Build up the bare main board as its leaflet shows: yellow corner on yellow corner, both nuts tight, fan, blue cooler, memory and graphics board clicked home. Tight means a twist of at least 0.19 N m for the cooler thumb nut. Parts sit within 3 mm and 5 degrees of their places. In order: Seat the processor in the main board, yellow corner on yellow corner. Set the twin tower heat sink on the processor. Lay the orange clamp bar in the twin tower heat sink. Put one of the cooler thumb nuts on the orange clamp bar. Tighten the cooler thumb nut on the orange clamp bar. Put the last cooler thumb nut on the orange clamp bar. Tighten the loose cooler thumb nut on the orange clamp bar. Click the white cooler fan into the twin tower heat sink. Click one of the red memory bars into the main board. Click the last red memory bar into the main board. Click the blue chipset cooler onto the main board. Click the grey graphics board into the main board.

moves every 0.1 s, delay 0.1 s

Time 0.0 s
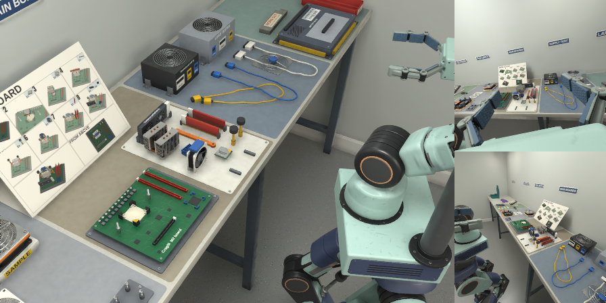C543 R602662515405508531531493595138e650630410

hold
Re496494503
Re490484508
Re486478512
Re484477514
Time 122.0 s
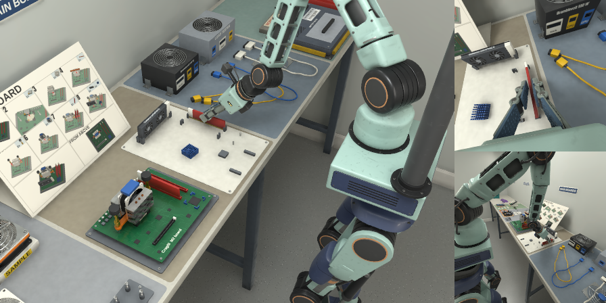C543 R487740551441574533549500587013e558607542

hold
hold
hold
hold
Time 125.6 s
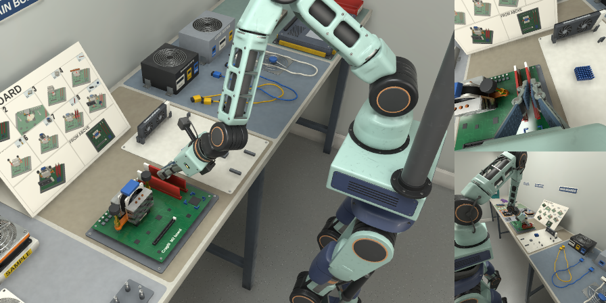C543 R460735483441574533549500587005e527607495

hold
R500507500
R500512500
R500518500
R500522501
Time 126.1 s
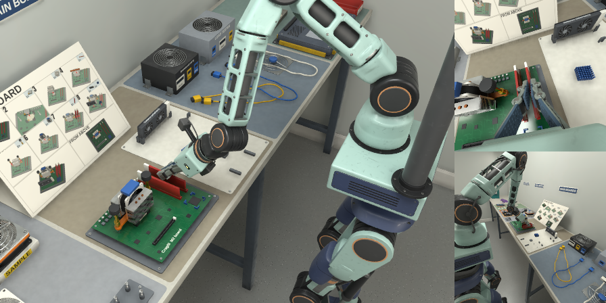C543 R460735483440573533549500587005e526608495

R500523501
R500521501
R500514501
R500507501
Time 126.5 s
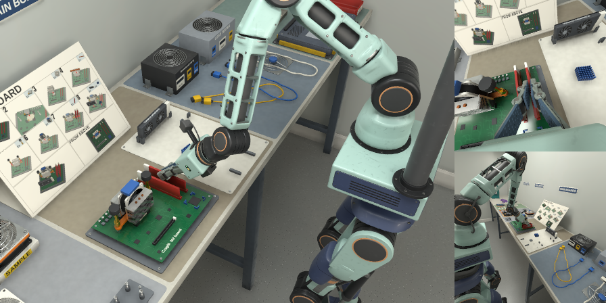C543 R460736483439571534549500587005e525609495

R500502501
R500499500
hold
R500498500
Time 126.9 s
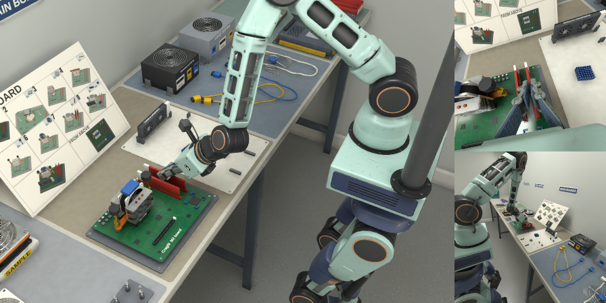C543 R460736483440573534549500587005e526608495

hold
hold
R500500500500500500500
hold
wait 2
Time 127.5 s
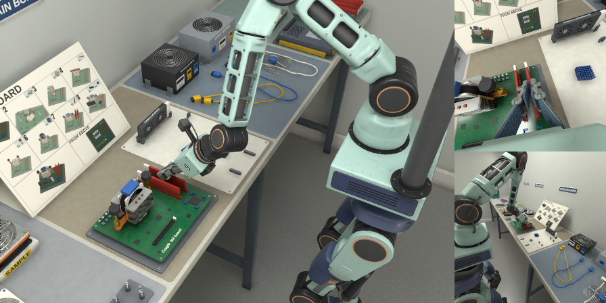C543 R460736483440573533549500587005e526608495

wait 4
R500500500500500500510
R500500500500500500507
hold
hold
R500498500
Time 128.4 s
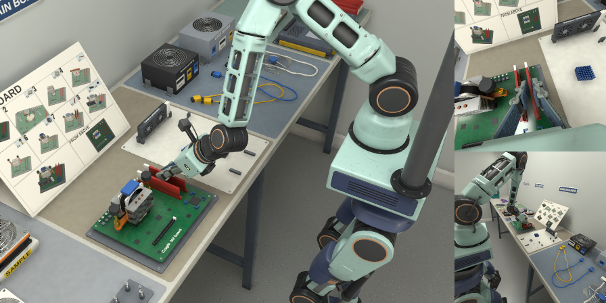C543 R460736483440573534549500587013e526608495

R500487500499500499500
R501474501
R502462504500501499500
R504459509
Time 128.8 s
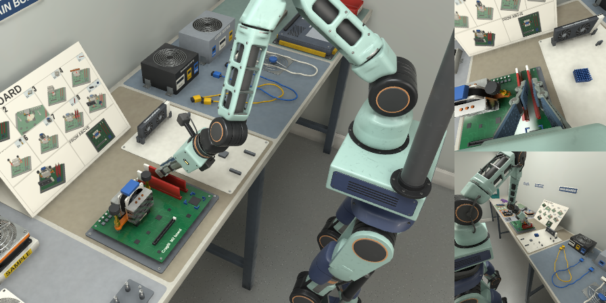C543 R460730483441574533549500587013e531603495

R509466520500503500500
R514480531500505500531
R516501537500505500500
R517519538500505500500
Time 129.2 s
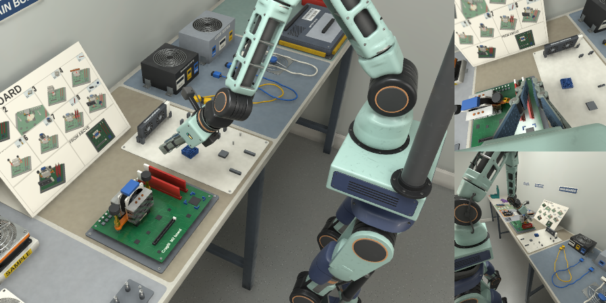C543 R464716492443574536553500585013e544591495

R517528538501506500500
R517529536501506500500
R516530534500505500500
R514530529500504500500
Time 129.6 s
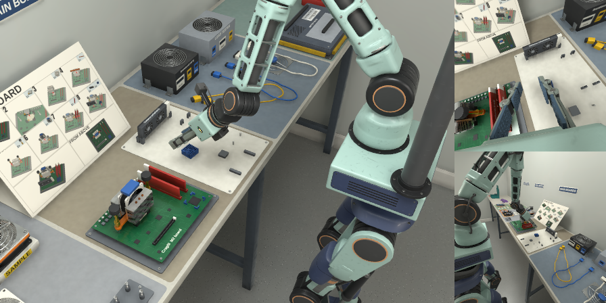C543 R471726508446574540560500580044e541595503

R508526519
R504519508500501500500
R502510503
hold
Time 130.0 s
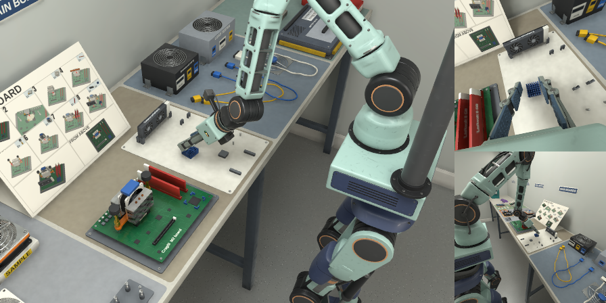C543 R475737516447574542562500578044e535604510

hold
hold
R500508500
R500514500
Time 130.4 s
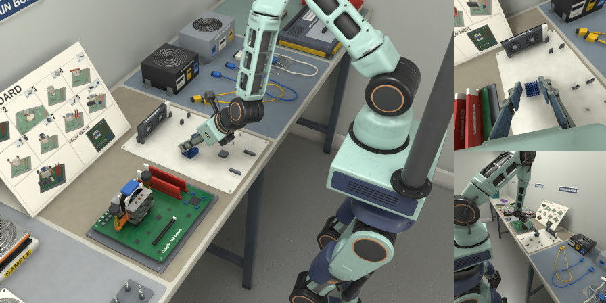C543 R475738517447574542563500578044e534604511

R500513500
R499506499
R500502499
hold
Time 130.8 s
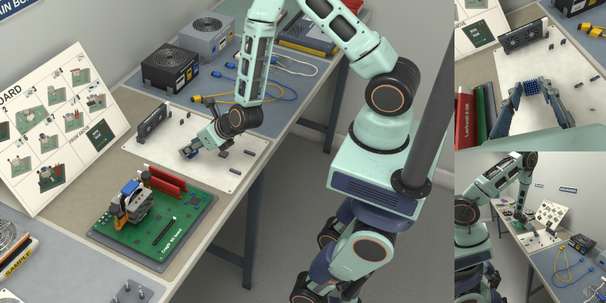C543 R475742516447574542563500578044e531609512

R500501500500500500478
hold
hold
hold
hold
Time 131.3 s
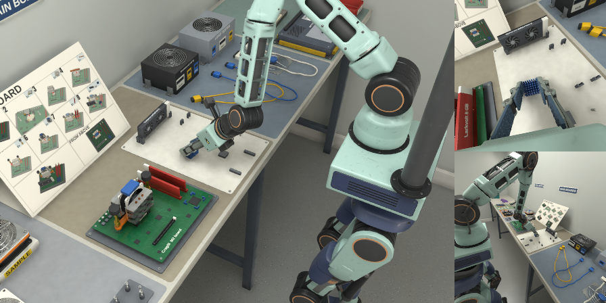C543 R475742516447573542563500578036e531609512

hold
hold
hold
R503490496
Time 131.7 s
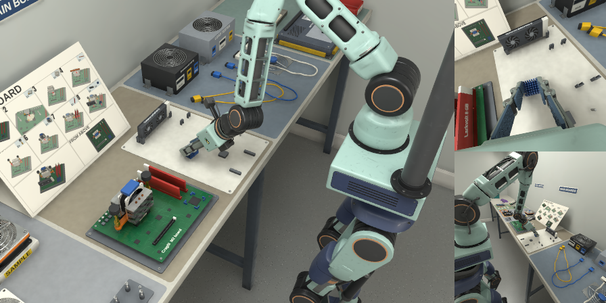C543 R475742516447573542563500578035e531609512

R506480490500499500500
R512477478500498500500
R518482466500497500500
R520486458501496500500
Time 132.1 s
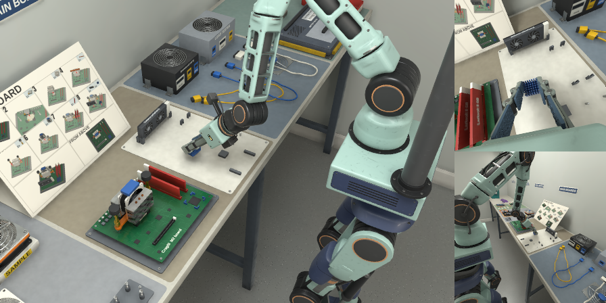C543 R478736512446574541561501579035e535603509

R518489455500496500500
R512491454500496499500
R505491453500496499500
R497491451500495500500
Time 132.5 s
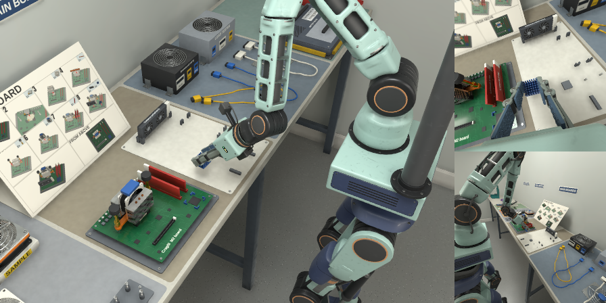C543 R485731493444573538556500583035e536598498

R491492452500495500500
R489502457500496500500
R490512464499497500500
R493519477
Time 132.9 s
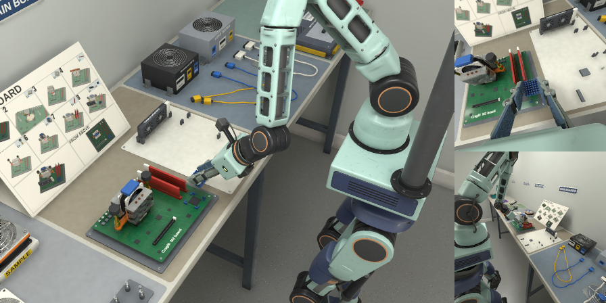C543 R483728472442573535551499586035e533599488

R497519491
R499512498500499501500
hold
hold
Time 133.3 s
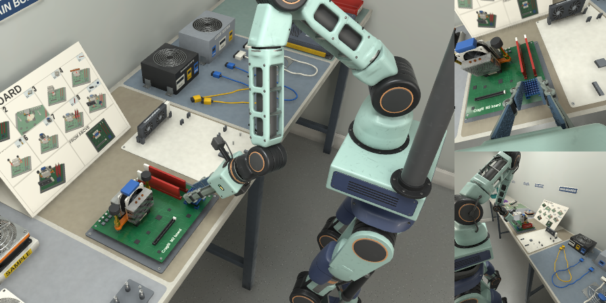C543 R481735466441573534550500587035e526607484

hold
R500502501500500499500
R500504501
R500504500
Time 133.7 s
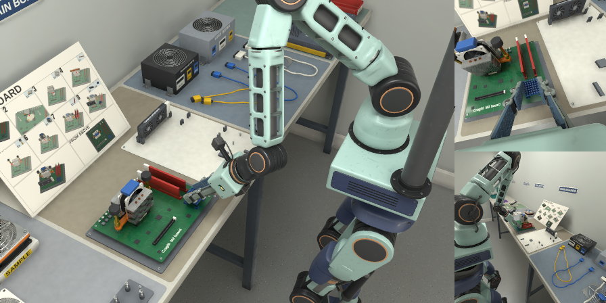C543 R481736466441573533549500587035e526607484

R500504499
R500504500
R500504500
hold
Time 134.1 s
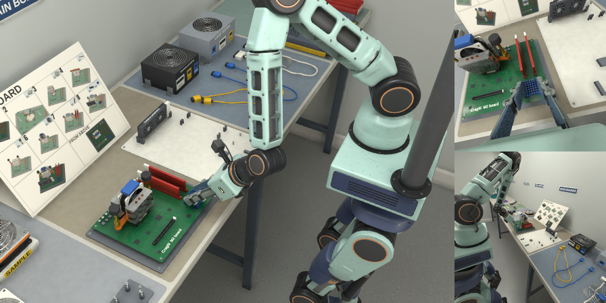C543 R481737466441574533549500587035e525608484

hold
R500506500
R500510500
R500515500
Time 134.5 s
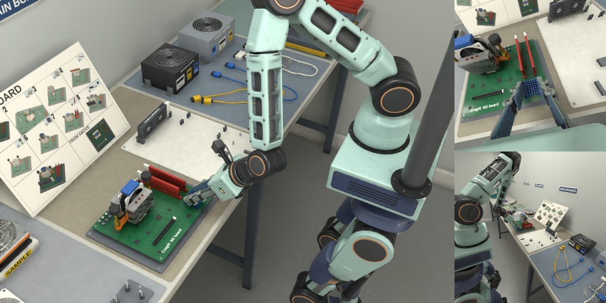C543 R481738466441573534549500587035e524609484

R500518500
R500518500
hold
R500512500
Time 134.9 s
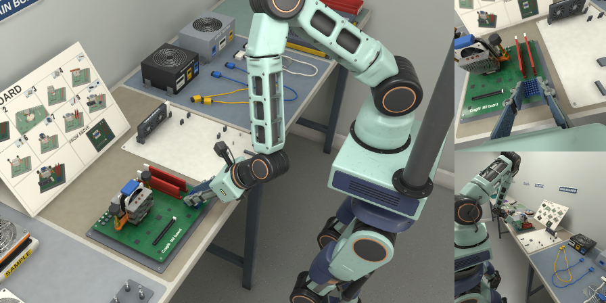C543 R481738466439571535549500587035e523611483

R500506500
R500502500
R500500500
R500499500
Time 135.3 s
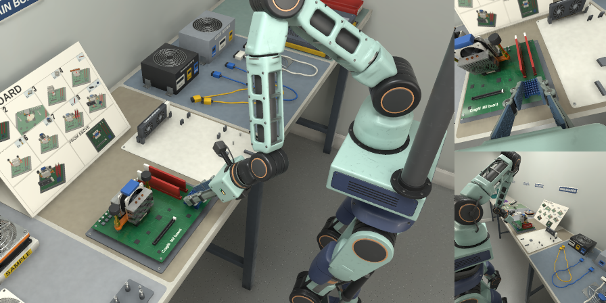C543 R481738466440572534549500587035e524609483

hold
hold
R500499500499500499510
R500499500499500499508
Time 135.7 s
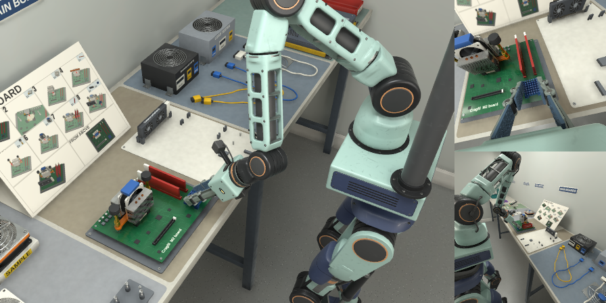C543 R481738466440573534549500587035e524609484

hold
hold
R500493500
R500481501
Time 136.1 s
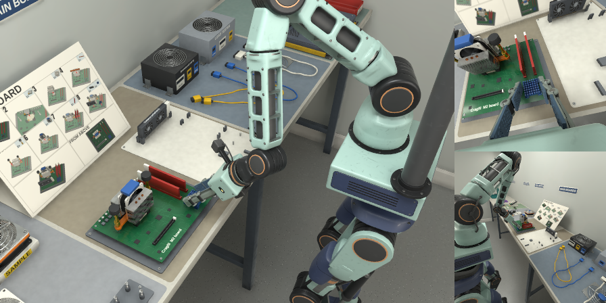C543 R481737466441574533549500587043e525608484

R498467503500498500500
R493456506500495500500
R485455514500491499482
R476463522500485499500
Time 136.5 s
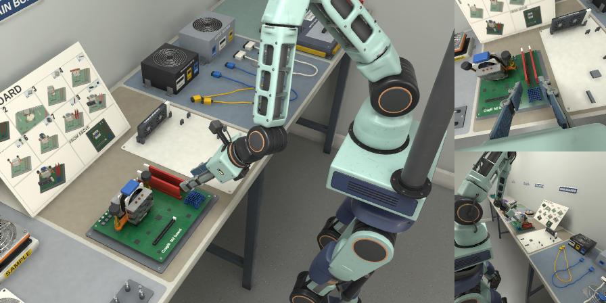C543 R479722468439574530545500590043e536597487

R468477529500480499500
R464492534501477499500e516496535
R464502537501476499500
R465506540500475499500
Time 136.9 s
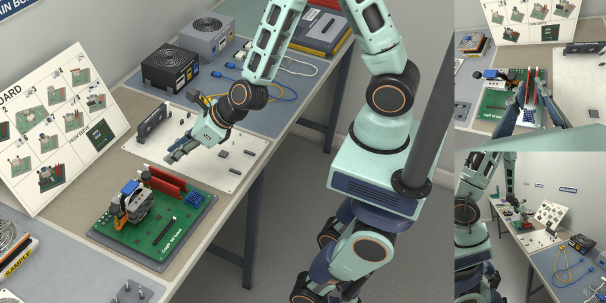C543 R465714481435575512516498599025e550588498

R469506540500475499500
R474506541501476499500
R477507543501476500500
R481507544501476500500
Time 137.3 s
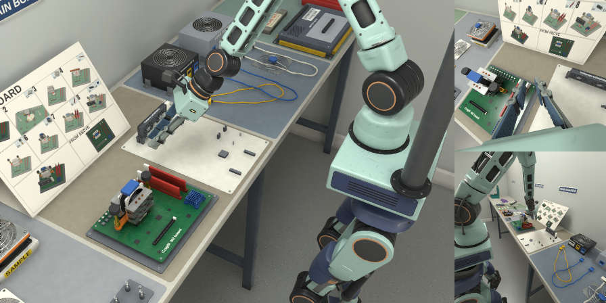C543 R452716499437577489479497598025e551594518

R485506547501476500500
R490505547500476500500
R494506550500476500500
R498507552501476500500
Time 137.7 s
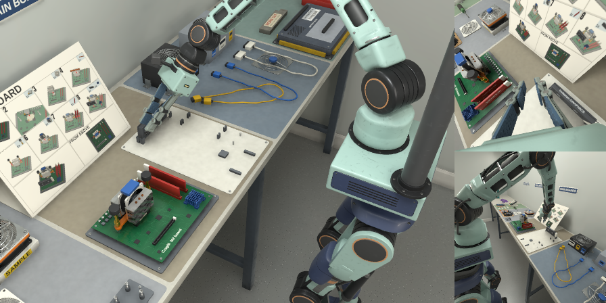C543 R447719519446578468446496584025e554608540

R500508550501476500500
R500511549501477500500
R501515540501482500500e487544515
R501517526501488500500
